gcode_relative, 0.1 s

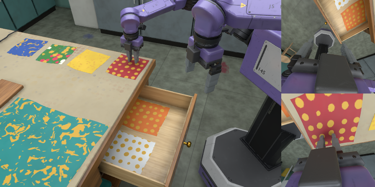R 539 -438 881, 0 0 -100, 67 -74 0, 26. L 478 -13 1072, 0 0 -100, 0 -100 0, 94. Camera 816 384 1510, -24 -66 -71, -92 39 -4

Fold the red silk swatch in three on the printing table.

T1 G91 G1 X-3.1 Y16.6 Z1.9 A-0.4 B-0.2 C0.0 S25.6
